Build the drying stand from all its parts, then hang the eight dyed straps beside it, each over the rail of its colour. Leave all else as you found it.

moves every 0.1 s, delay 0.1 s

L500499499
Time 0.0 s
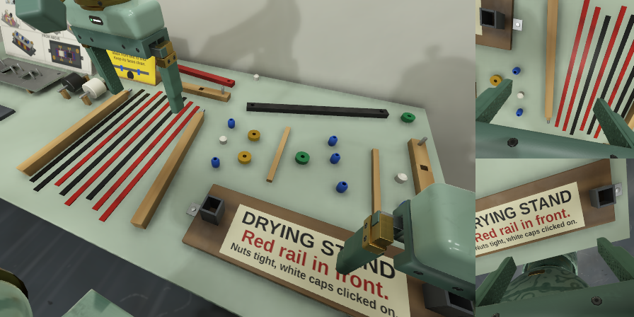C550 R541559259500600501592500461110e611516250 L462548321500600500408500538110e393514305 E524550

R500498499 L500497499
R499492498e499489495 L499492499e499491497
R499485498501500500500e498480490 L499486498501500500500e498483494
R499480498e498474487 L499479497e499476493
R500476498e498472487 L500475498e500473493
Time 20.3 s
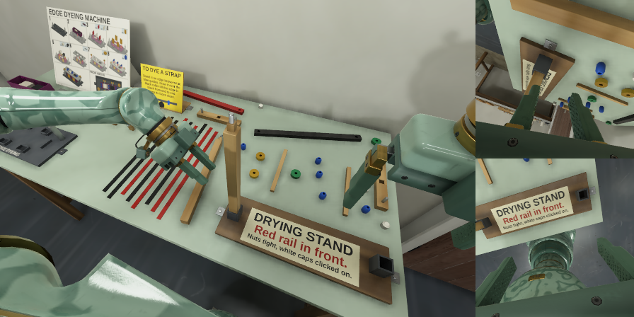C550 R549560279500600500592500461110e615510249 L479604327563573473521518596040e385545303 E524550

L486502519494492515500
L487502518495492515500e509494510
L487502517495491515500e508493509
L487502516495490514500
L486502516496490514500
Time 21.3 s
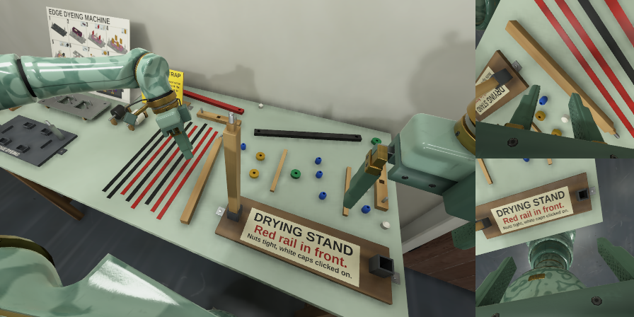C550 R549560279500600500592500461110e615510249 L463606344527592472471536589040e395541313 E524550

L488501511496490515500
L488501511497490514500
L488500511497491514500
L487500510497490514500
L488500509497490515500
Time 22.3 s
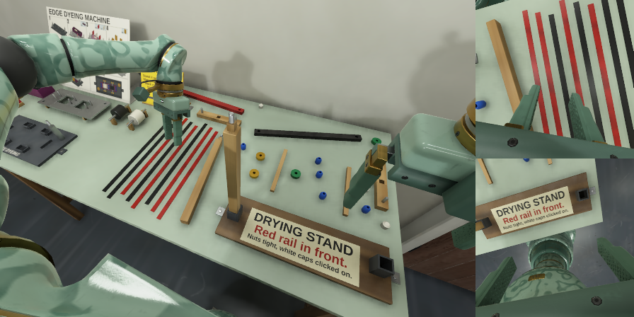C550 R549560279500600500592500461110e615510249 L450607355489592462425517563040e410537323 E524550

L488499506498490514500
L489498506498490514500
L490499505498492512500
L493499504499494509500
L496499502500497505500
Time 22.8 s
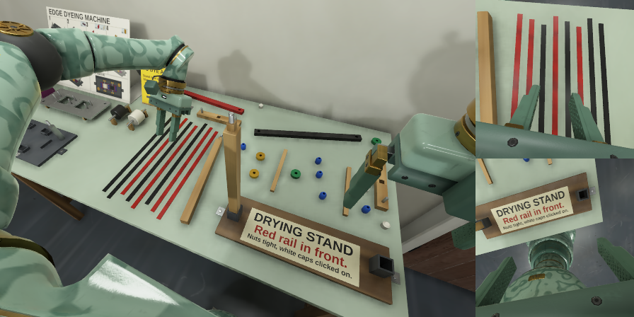C550 R549560279500600500592500461110e615510249 L444606358475586455413501549040e418536326 E524550

hold
hold
L500500499500500500500
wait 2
B500498502
B499490506
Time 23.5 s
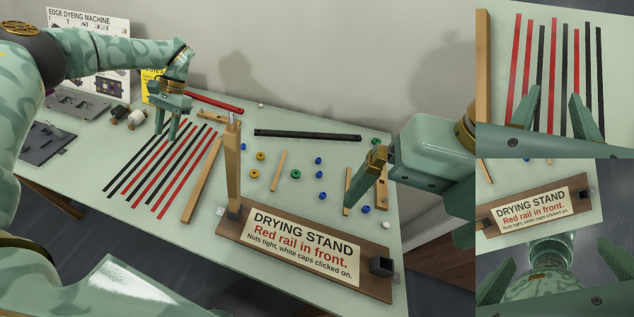C550 R549560279500600500592500461110e615510249 L444606358474585455413499548040e419536326 E524550

B499480513
B499470519
B499461525
B498454530
B498449534
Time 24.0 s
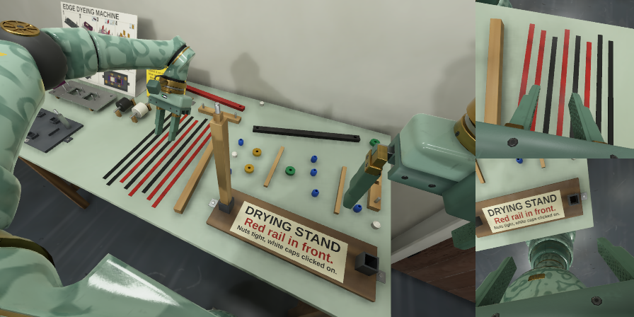C550 R549560279500600500592500461110e615510249 L444606358474585454413499548040e419536326 E524550

L500499499 B498445536
B499442538
B499443537
B498445536
B498449533
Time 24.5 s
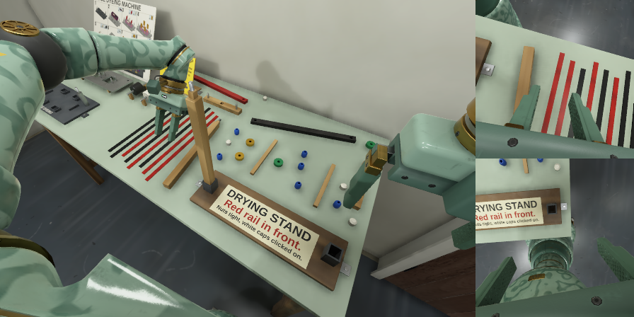C550 R549560279500600500592500461110e615510249 L444606358474585455413499549040e418536326 E524550

B499455530
B499463524
B499471519
B499481512
B499491506
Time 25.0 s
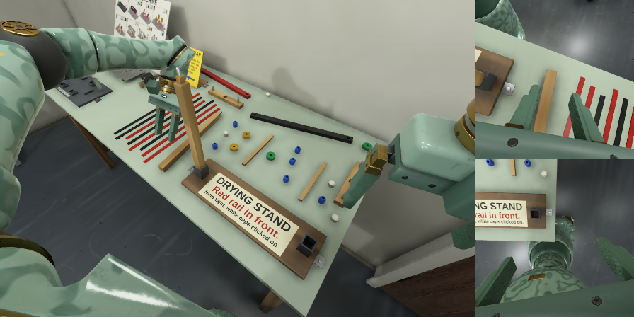C550 R549560279500600500592501461110e614510250 L444606358474585455413499549040e418536327 E524550

hold
hold
hold
hold
L503511501500501500500
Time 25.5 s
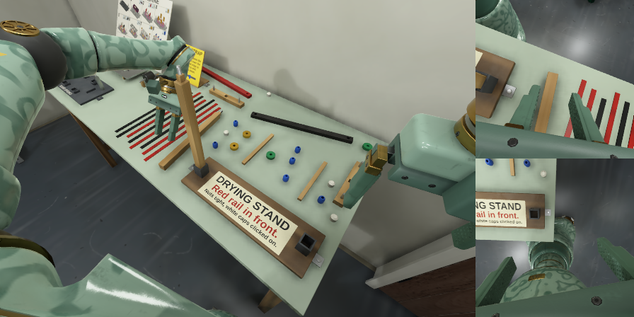C550 R549560279500600500592500461110e615510249 L444606358474585455413499548040e419536326 E524550

L505524503500502500500
L504529502
L501526500
L500515499
hold
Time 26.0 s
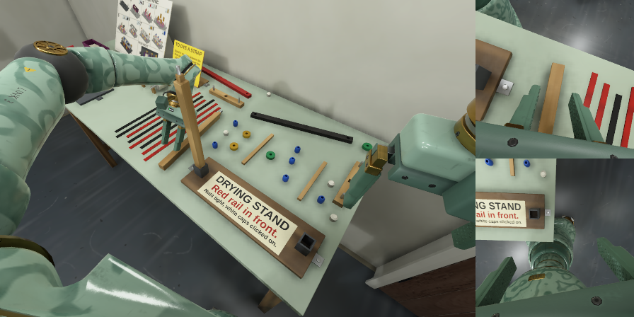C550 R549560279500600500592500461110e615510249 L445619359473585455413499550040e423543327 E524550

hold
hold
L498509499
L497519497500500499500
L498524498
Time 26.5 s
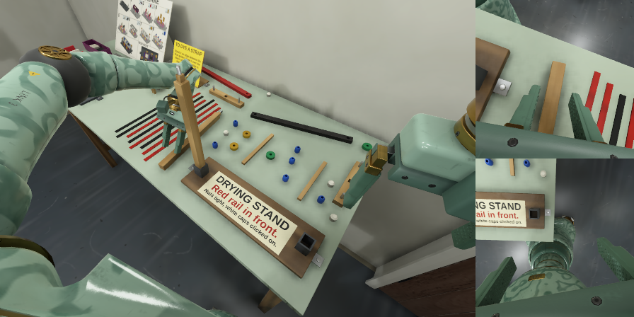C550 R549560279500600500592500461110e615510249 L445623358474585455413500550040e423546327 E524550

L499524499
L500516499
L500506500
L500503500501501500460
hold
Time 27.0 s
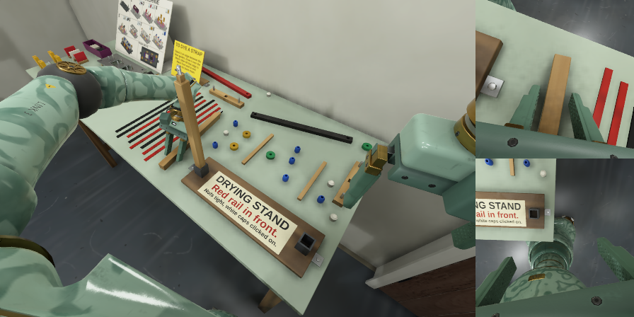C550 R549560279500600501592500461110e615510250 L444630358474585455413500550040e426550328 E524550

hold
hold
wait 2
R512508502 L501488501500500499500
R526517503 L505472503501501497500
R537522502500500501500 L515459505504504494500
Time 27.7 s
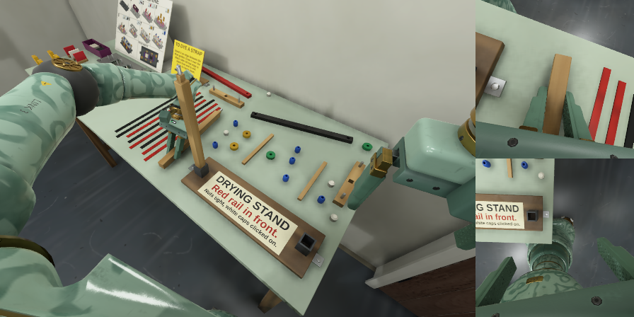C550 R554564279500600500592500461110e619513245 L446624358475586456414501551021e424546327 E524550

R542525501 L522453507506507491500
R544526501499500500500 L526452508507508488500
R544527502 L527455507507509487500
R544527501 L527457505508510487500
R544527500 L528457503508510487500
